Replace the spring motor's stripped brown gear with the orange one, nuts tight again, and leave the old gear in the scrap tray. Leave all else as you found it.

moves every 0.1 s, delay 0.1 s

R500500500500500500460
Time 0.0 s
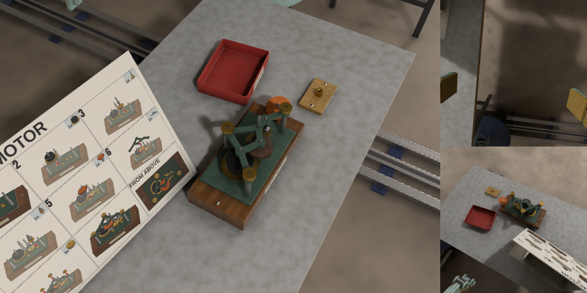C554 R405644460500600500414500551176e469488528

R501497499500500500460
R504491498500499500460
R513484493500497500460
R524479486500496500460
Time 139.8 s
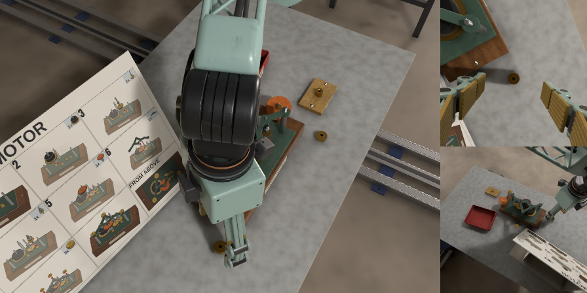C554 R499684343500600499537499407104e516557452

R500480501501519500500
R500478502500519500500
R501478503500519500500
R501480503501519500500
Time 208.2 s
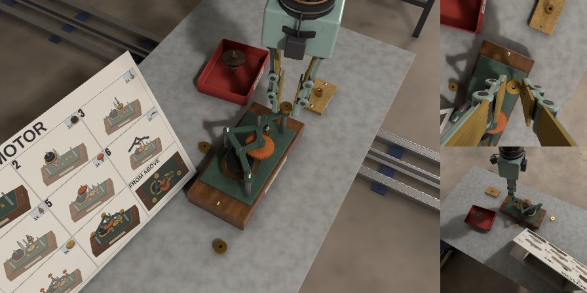C554 R532669406500600500596500473024e535500488

hold
R500500500500501500493
R500500500500501500504
hold
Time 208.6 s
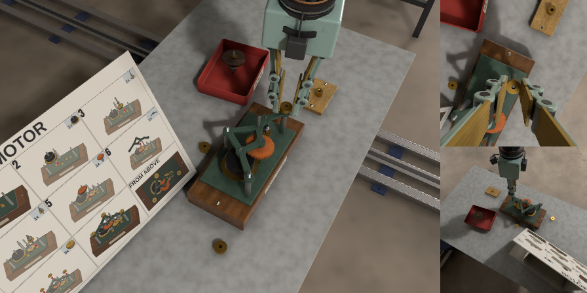C554 R532669406500600500597500474023e535500488

hold
R500500500500517500500
R500500500500534500500
R500500500500542500500
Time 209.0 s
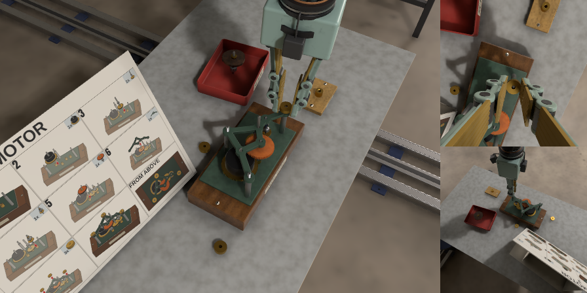C554 R532669406500600500591500459023e535500488

R500500500500542500500
R500500500500542500500
R500500500500542500500
R500500500500542500500
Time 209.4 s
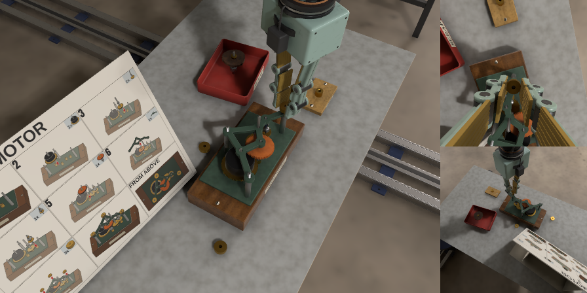C554 R532669406500600500551500414023e535500488

R500500500500542500500
R500500500500542500500
R500500500500542500500
R500500500500542500500
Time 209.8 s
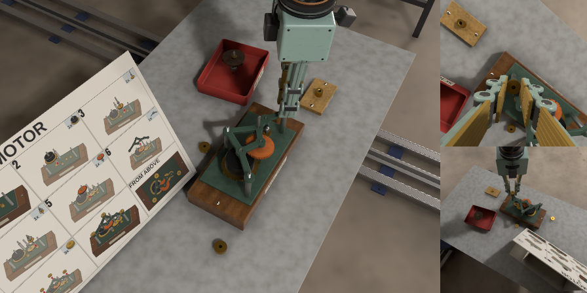C554 R532669406500600500491500400023e535500488

R500500500500542500500
R500500500500542500500
R500500500500542500500
R500500501500543500500
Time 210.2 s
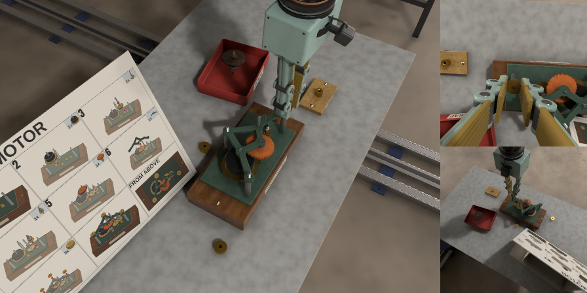C554 R532669406500600500435500424023e535500488

R500500501500543500500
R500500501500542500500
R500500501500542500500
R500500501500542500500
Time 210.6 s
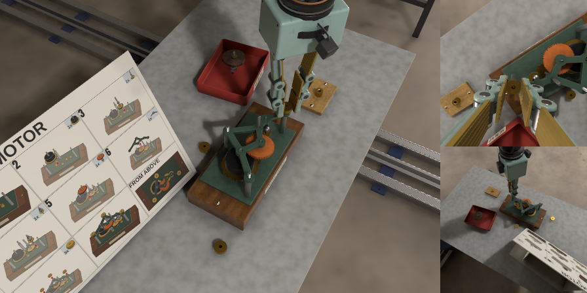C554 R532669406500600500403500475023e535500488

R500500501500542500500
R500500501501542500500
R500500501501542500500
R500500501500542500500
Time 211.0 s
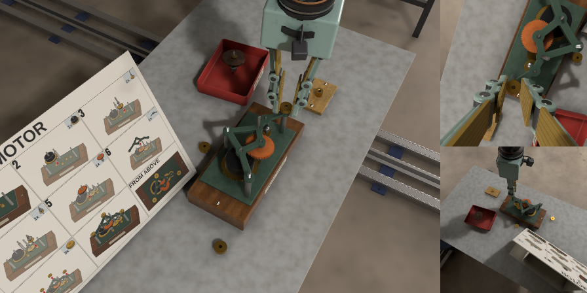C554 R532669406500600500407500536023e535500488

R500500501500542500500
R501500501500542500500
R500500500501542500500
R500500500500542500500
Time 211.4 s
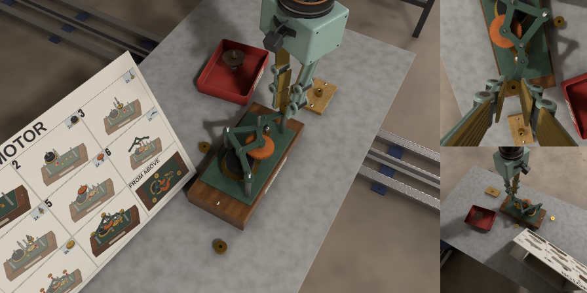C554 R532669406500600500445500583023e535499488

R500500500500542500500
R501500500500542500500
R501500500500536500510
R500500500500520500508
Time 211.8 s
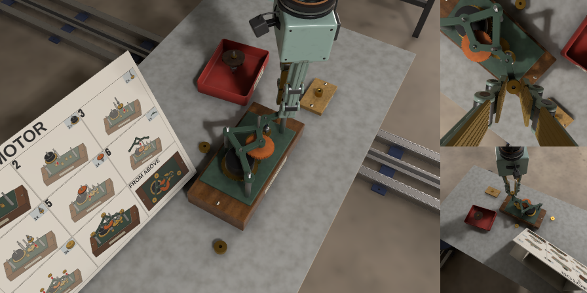C554 R532669406500600500503500600023e535500488

hold
R500500500500500500500
hold
hold
R500500500500494500500
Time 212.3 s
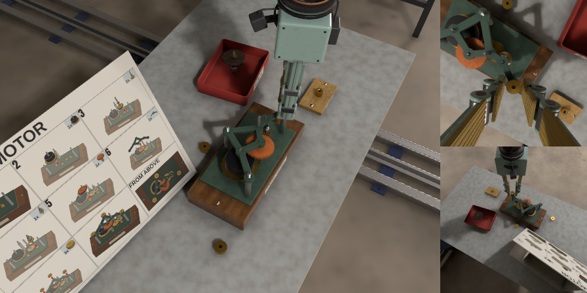C554 R532669406500600500514500599031e535500488

R500500500500478500500
R500500500500464499500
R500500500500458499500
R500500500500458500500
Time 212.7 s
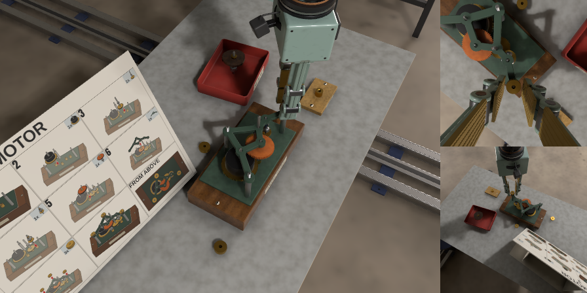C554 R532669406500600500485500599031e535500488

R501500500500458500500
R500500500500458500500
R499500500500458500500
R500500500500458500500
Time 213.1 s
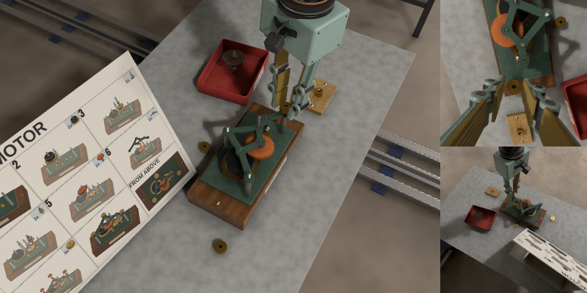C554 R532669406500600500431500572031e535500488

R501500500500458500500
R500500500500458500500
R500500500500459500500
R500500500500458500500
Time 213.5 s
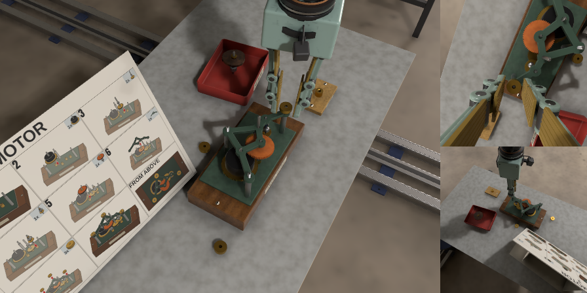C554 R532669406500600500402500519031e535500488

R500500500500458500500
R500500500500458500500
R500500500500459500500
R500500500500458500500
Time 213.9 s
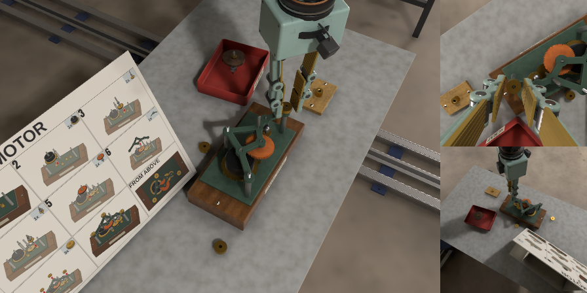C554 R532669406500600500409500459031e535500488

R500500500500458500500
R500500500500458500500
R500499500500458500500
R500499500500458500500
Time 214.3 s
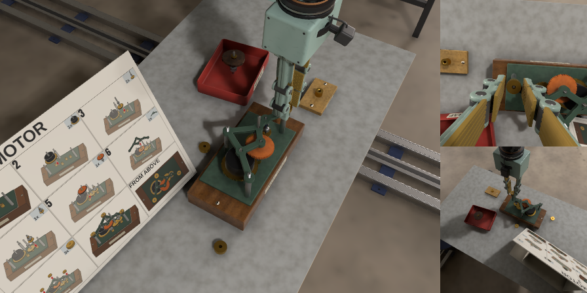C554 R532669406500600500449500414031e535500488

R500500500500459500500
R500501500500459500500
R500500500500458500500
R500500500500458500500
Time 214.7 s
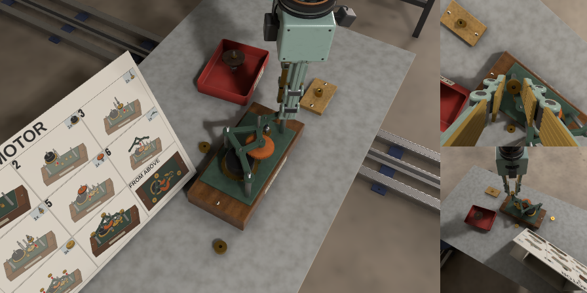C554 R532669406500600500507500400031e535500488

R500500500500458500500
R500500500500458500500
R500500500500458500500
R500500500500458500500
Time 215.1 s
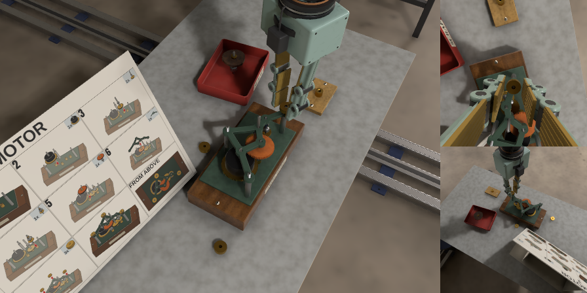C554 R532669406500600500564500423031e535500488

R500500500500459500488
R500500500500468499500
R500500500500482499500
R499500500500494500500
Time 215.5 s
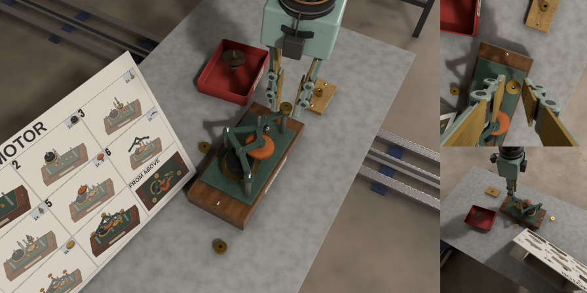C554 R532669406500600500595500469031e535500488

hold
R500500500500500500492
hold
hold
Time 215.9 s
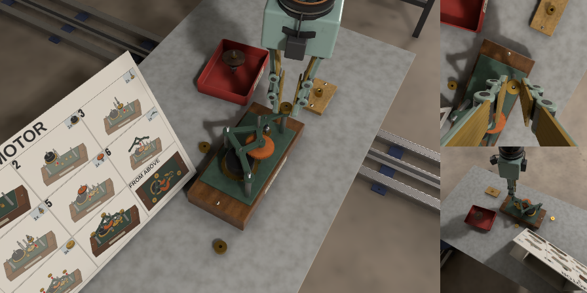C554 R532669406500600500597500474023e535500488

R500500500500500500504
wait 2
R500500500500518500500
R500500500500535500500
R500500500500542500500
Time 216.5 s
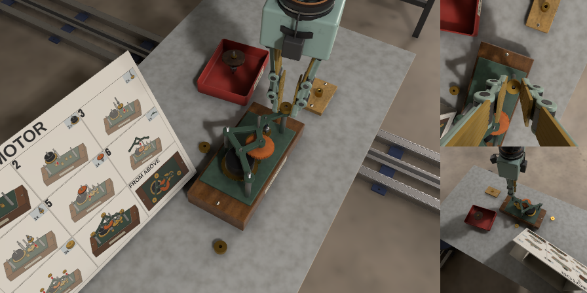C554 R532669406500600500591500459023e535500488

R500500500500542500500
R500500500500542500500
R500500500500542500500
R500500500500542500500
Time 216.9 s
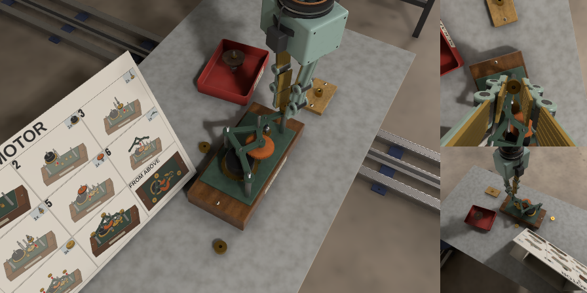C554 R532669406500600500551500414023e535500488

R500500500500542500500
R500500500500542500500
R500500500500542500500
R500500500500542500500
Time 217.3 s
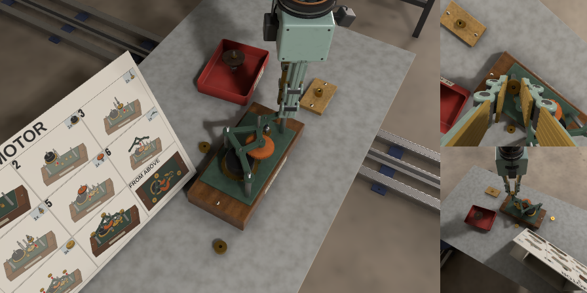C554 R532669406500600500491500400023e535500488

R500500500500542500500
R500500500500542500500
R500500500500543500500
R500500500500543500500
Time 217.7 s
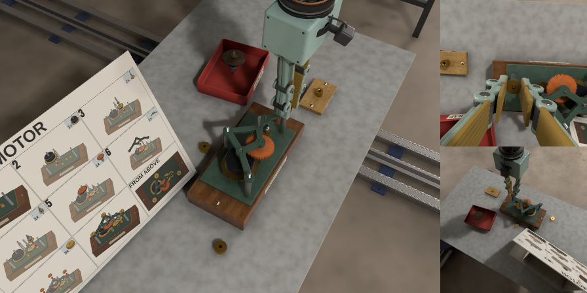C554 R532669406500600500435500424023e535500488

R500500500500542500500
R500500501500542500500
R500500501500542500500
R500500501500542500500
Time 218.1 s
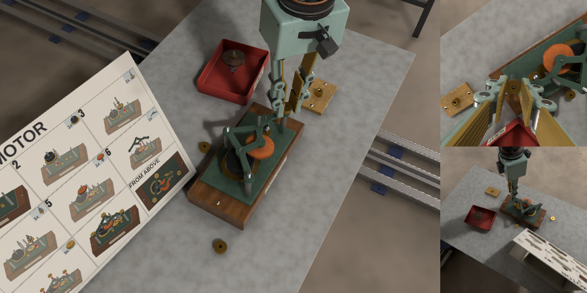C554 R532669406500600499403500476023e535500488

R500500501501542500500
R500500501501542500500
R500500501500542500500
R500500501500543500500
